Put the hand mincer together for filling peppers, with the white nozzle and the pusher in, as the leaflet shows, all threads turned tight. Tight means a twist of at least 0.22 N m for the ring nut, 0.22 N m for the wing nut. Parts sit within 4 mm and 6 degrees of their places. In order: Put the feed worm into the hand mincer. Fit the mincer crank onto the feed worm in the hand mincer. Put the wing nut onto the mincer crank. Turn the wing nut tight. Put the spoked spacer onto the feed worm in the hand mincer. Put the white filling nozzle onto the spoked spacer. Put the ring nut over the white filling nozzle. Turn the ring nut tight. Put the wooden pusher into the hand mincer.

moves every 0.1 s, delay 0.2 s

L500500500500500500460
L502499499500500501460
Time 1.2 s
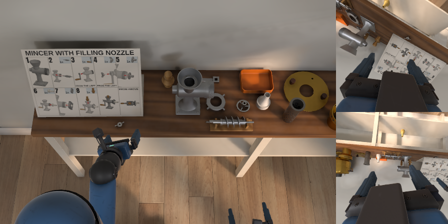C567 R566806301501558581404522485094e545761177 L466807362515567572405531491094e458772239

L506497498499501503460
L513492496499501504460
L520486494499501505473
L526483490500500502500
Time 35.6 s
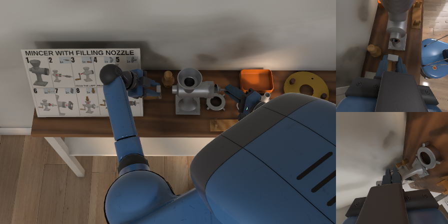C567 R558823415432523570500595469007e594802295 L494824413563576515500520402026e477790328

R486499500507499500500
R485499500507499500500
R484499499507500500500
R483499499508500500500
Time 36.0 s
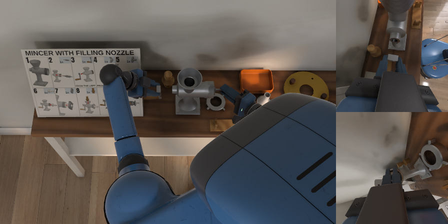C567 R553823415432517572500597477007e595802294 L493824413563576515500520402026e477790328

R484499499507499500500
R486499499505499499500
R489500499503499500500
R492500499
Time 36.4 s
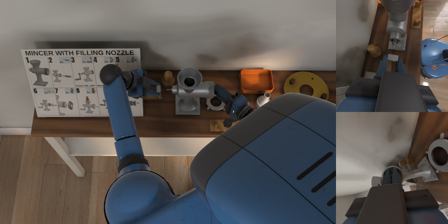C567 R546822415433509573500599487007e596802294 L494824413563576515500520402026e477790328

R495499499
hold
hold
hold
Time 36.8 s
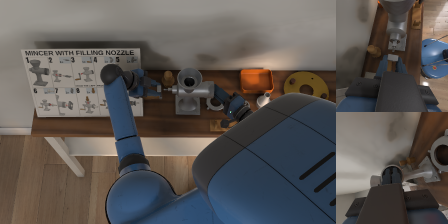C567 R545822415433508574500599489007e597802295 L494824413563576515500520402026e477790328

L500500500
L501500500
L503500500
L505500500501500501500
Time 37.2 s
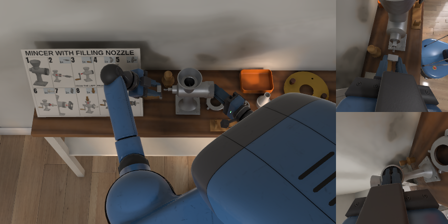C567 R545822415433508574500599489007e597802295 L494824413563576515500520402026e477790328

L507500499501500500500
L508500499500500499500
L508500500500500498500
L508499500500500497500
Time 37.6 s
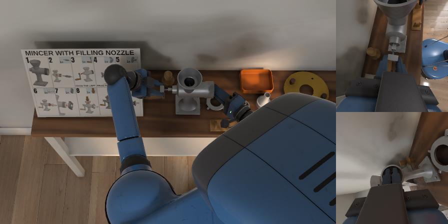C567 R545822415433508574500599489007e597802295 L498824413563576516500520402026e479791327

L507499499
L506500499
L504500500
L502500500
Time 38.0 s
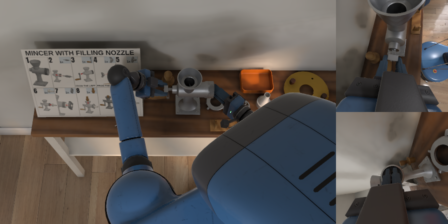C567 R545822415433508574500599489007e597802295 L501824413565575516501520402026e480791326

hold
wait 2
L500500499
L502500499
L503500500
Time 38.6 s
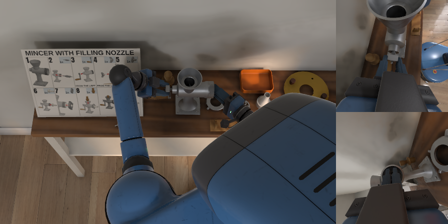C567 R545822415433508574500599489007e597802295 L502824413565574516501520402026e480791326

L504501500
L504501500
L502501500
L502501500
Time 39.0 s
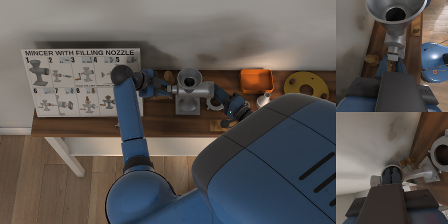C567 R545822415433508574500599489007e597802295 L504824413565575516501520402026e481791326

hold
hold
R494500499500499500511 L502501500500501499514
hold
hold
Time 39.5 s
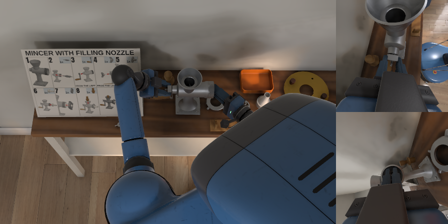C567 R545822415433508574500599489007e597802294 L504824413565575516500520402026e481791326

hold
hold
hold
R501499500 L498499499
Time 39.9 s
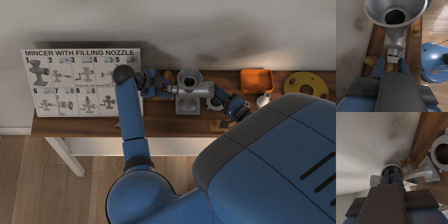C567 R544822415433508573500599489018e597802295 L505824413565574515500520402040e481791326

R504499500 L497497499
R510500500 L492492498500499500500
R517500499500500499500 L486486497500499501500
R521498497502498493500 L482485495497495502500
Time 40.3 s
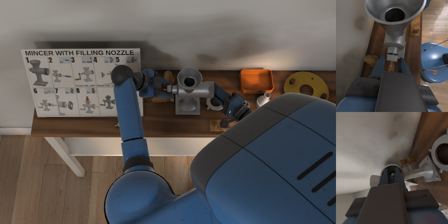C567 R545822415432508573500599489018e596802295 L503823413565574515500520402040e480791326

R522496494505496483500 L480489494491488504500
R521495490508492472500 L481499492484478506500
R519495485509488461500 L482509490477467509500
R518495482508485455500 L483516489475460511500
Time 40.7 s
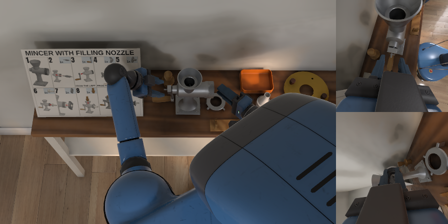C567 R554821413431517570518598495018e594802292 L495818411560579517513511401040e479792325

R519494482506484454500 L482518490476456511500
R519494485503487461500 L482518490479453512500
R514495489501492473500 L481517490482452513500
R508497494500495485500 L481517490486451514500
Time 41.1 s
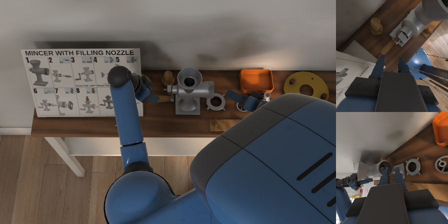C567 R562819406440553560573567515018e594802292 L487825406536592516569485429040e482794321

L480516490490451515500
L479516490494451515500
R499499500500500500500 L479515490498450516500
L479513489501450517500
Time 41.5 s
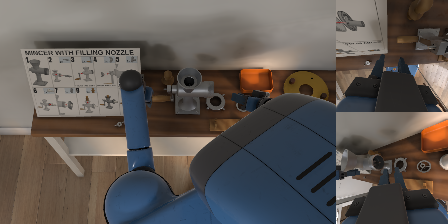C567 R566818404447564556583551520018e594802294 L479833402504599512600496497040e486796318

L479512488505450518500
R500500500 L479511488509452519500
L479510488512453519500
L480509488516455519500
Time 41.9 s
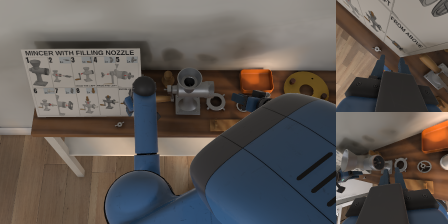C567 R565818404447564556584551520018e594802294 L469838397471595506572518567040e489797314

L482508488518457520500
L485506490517465517500
L490503494513477512500
L494502496508488507500
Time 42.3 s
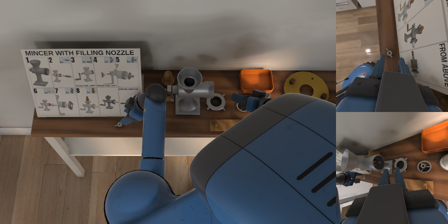C567 R565818404447564556583551520018e594802294 L460843391441580497505507600040e491798313

L498500498503495503500
hold
hold
L500500500
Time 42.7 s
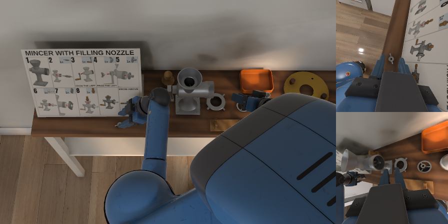C567 R565818404447564556583551520018e594802294 L459843390436577496493500600040e491798313

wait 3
L499502500
L497506500500501500500
L495511500
L494514500500501500500
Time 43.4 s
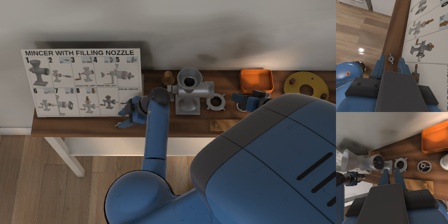C567 R565818404447564556583551520018e594802294 L458844390436577496494500600040e491798313

L493515500
L493515500
L493513500
L495510500
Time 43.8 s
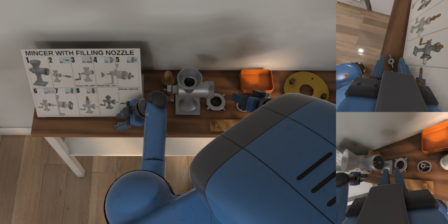C567 R565818404447564556583551520018e594802294 L455851390436577496494500600040e490798313

L497506500
L498503500
L499502500
hold
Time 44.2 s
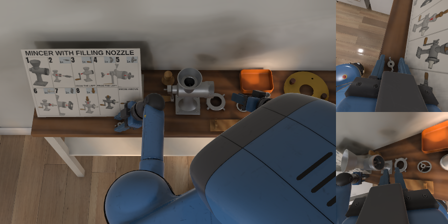C567 R565818404447564556583551520018e594802294 L453854390436577496494500600040e490798313

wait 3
R500500500500500500482 L500499499500500500460
hold
L500500500
hold
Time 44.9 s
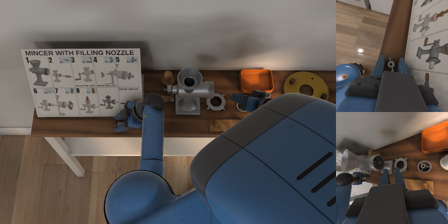C567 R565818404447564556583551520017e594802294 L453854390436577497494500600035e490798313

hold
hold
R498501502500500498500 L500498500
R494504506501500495500 L500496500
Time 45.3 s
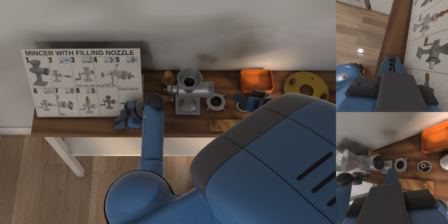C567 R565818404447564556583551520000e594802294 L453854390436577497494500600017e490798313

R487509514502501489500 L502491500500501498500
R479515523504503482500 L504486501500501495500
R474515524506503481500 L510484504500501488500
R474511519505502484500 L519487506499502479500
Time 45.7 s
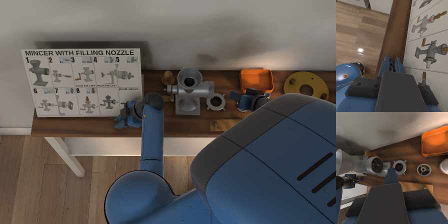C567 R558823411463570561593533520000e596803299 L455850391440580497496500600017e490798312

R479506512503502490500 L526489508500504471500
R484502505 L530490510501507467500
R489500500 L533488511502509466500
R492499499 L534486511503510466500
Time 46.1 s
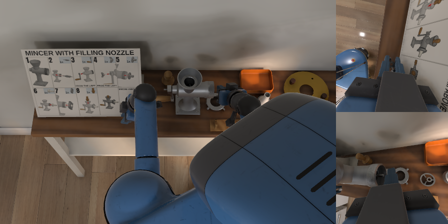C567 R550825416473572564596520518000e595803306 L467845395480598501504499600017e487797314

R495500500 L533483512506510466500
R496500500 L533481514508510466500
L531479517510509466500
L528478521513507467500
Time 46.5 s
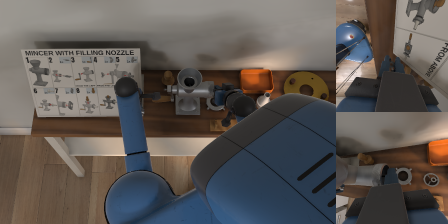C567 R548825416473572564596520518000e594803307 L481837400530595510516484598017e482796317

L525477524515504468500
L522477525515501469500
R497500500500499500500 L517480522513499474500
L511486516509498482500
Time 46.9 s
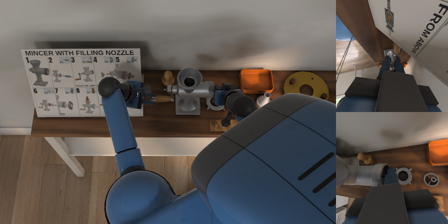C567 R548825416473572564596520518000e594803307 L491828409566572524510461592017e477794320

L506492509504498490500
hold
hold
hold
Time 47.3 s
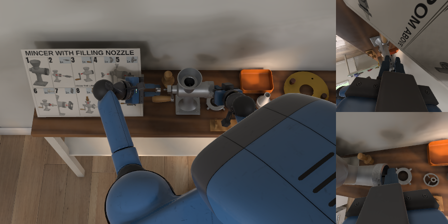C567 R548825416473572564596520518000e594803307 L494824414576557531500453588017e476794321

L499500500
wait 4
L498501500
hold
hold
hold
L500500500501500499500
L500500501
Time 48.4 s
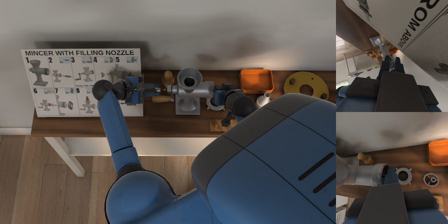C567 R548825416473572564596520518000e594803307 L494824414576557531500452588017e476793321

L501500501
L503499501500500499500
L504499500
L504499500
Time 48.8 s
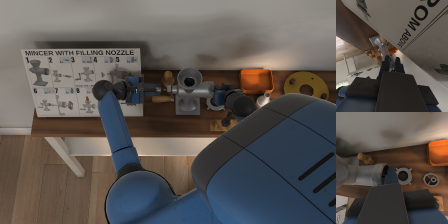C567 R548825416473572564596520518000e594803307 L495824414577556531499452588017e476794321

L504500500
L505500500
L505500500
L505500500
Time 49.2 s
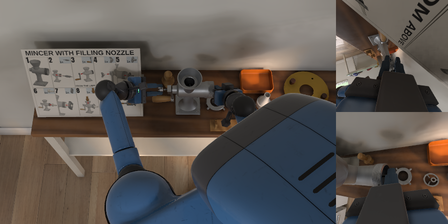C567 R548825416473572564596520518000e594803307 L497824414577556531499452588017e477794320

L505500500
hold
L500500500
hold
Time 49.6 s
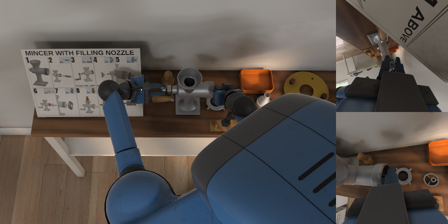C567 R548825416473572564596520518000e594803307 L499824414577556531499452588017e478794320

hold
L500500500
L501500500
L502500500501500500500
L503499500504500500500
L502499501511500499500
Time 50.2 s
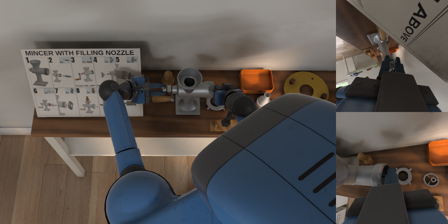C567 R548825416473572564596520518000e594803307 L500824414577556531499452588017e478794319

L502498502519500499500
L502498502527500499500
L502497502533500499500
L501497502534500499500
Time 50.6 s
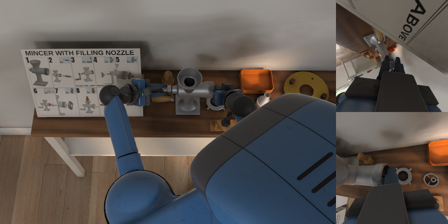C567 R548825416473572564596520518000e594803307 L500824415577548542499435576017e480797312

R498500500 L501497501531500500500
R504500500 L499497500524500500500
R511500500 L498498500516500500500
R516500499500500500500 L497499500508500500500
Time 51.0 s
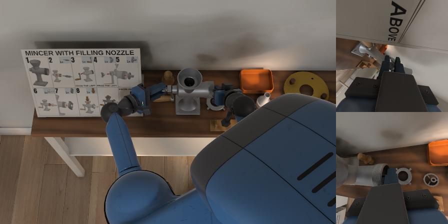C567 R548825416473572564596520519000e594803306 L500823415577523559499407538017e481800305

R516500499 L496499500
R510499500
hold
R499500500
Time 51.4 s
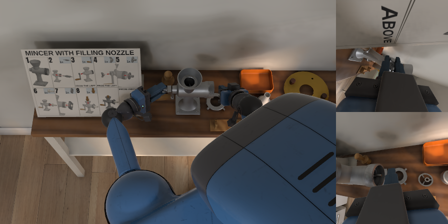C567 R555825416473572564596520519000e595803304 L500823416577517561499404528017e481800305

hold
hold
hold
R499500500
